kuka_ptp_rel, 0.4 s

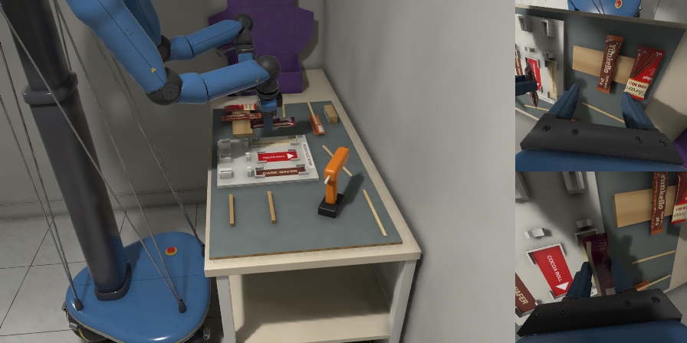R joints -29 19 72 17 -82 28, 495 84 104, 0 32 -95, 0 95 32, 37. L joints 24 7 95 18 -109 -19, 443 303 136, 0 -33 -95, 0 95 -33, 75. Torso joints 770. Base. Camera 392 -1208 772, 4 83 -55, 100 -8 -4

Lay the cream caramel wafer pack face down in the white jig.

R: PTP_REL {A1 -5.94, A2 7.96, A3 -16.16, A4 -14.32, A5 0.26, A6 6.77}
R: GRIP(35.0)
L: PTP_REL {A1 -0.67, A2 -2.53, A3 -1.89, A4 -15.74, A5 10.38, A6 -3.47}
